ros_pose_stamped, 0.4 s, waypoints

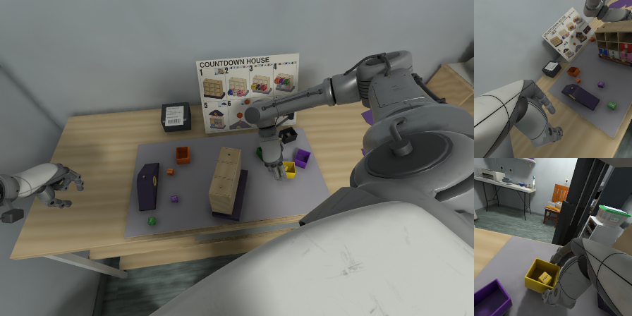R 387 -419 59, -22 -28 -93, -78 62 0, 45, tips 13 19 134, 26 79 135, 7 80 135, -11 44 65. L 573 189 212, 0 0 -100, -67 74 0, 17, tips 15 -27 134, 16 -74 135, 7 -47 80, -11 -44 71. Base. Head -33 55. Camera 116 -41 757, 47 -31 -82, -55 -84 0
right_pose: {position: {x: 0.3872, y: -0.4193, z: 0.0592}, orientation: {x: 0.427, y: -0.885, z: 0.081, w: 0.164}}
right_gripper: {position: 0.0445}
right_thumb: {thumb_x: 0.0134, thumb_y: 0.0191, thumb_z: 0.1338}
right_index: {index_x: 0.0262, index_y: 0.0795, index_z: 0.1355}
right_middle: {middle_x: 0.0071, middle_y: 0.0801, middle_z: 0.1349}
right_ring: {ring_x: -0.0109, ring_y: 0.0438, ring_z: 0.0647}
left_pose: {position: {x: 0.5728, y: 0.1885, z: 0.2117}, orientation: {x: 0.358, y: -0.934, z: 0.000, w: 0.002}}
left_gripper: {position: 0.0170}
left_thumb: {thumb_x: 0.0148, thumb_y: -0.0274, thumb_z: 0.1336}
left_index: {index_x: 0.0161, index_y: -0.0744, index_z: 0.1351}
left_middle: {middle_x: 0.0070, middle_y: -0.0468, middle_z: 0.0798}
left_ring: {ring_x: -0.0106, ring_y: -0.0438, ring_z: 0.0708}
base: {forward: 0.0000, left: 0.0000, turn_left: 0.000}
head: {pan: -0.582, tilt: 0.962}

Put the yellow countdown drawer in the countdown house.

right_pose: {position: {x: 0.4159, y: -0.3757, z: 0.1392}, orientation: {x: 0.428, y: -0.884, z: 0.080, w: 0.170}}
right_gripper: {position: 0.0296}
right_thumb: {thumb_x: 0.0154, thumb_y: 0.0432, thumb_z: 0.1288}
right_index: {index_x: 0.0241, index_y: 0.0686, index_z: 0.1334}
right_middle: {middle_x: 0.0066, middle_y: 0.0689, middle_z: 0.1320}
right_ring: {ring_x: -0.0109, ring_y: 0.0454, ring_z: 0.0607}
left_pose: {position: {x: 0.5728, y: 0.1888, z: 0.2118}, orientation: {x: 0.358, y: -0.934, z: 0.000, w: 0.002}}
left_gripper: {position: 0.0164}
left_thumb: {thumb_x: 0.0147, thumb_y: -0.0275, thumb_z: 0.1336}
left_index: {index_x: 0.0160, index_y: -0.0736, index_z: 0.1351}
left_middle: {middle_x: 0.0068, middle_y: -0.0463, middle_z: 0.0794}
left_ring: {ring_x: -0.0106, ring_y: -0.0438, ring_z: 0.0709}
base: {forward: 0.0001, left: 0.0001, turn_left: 0.000}
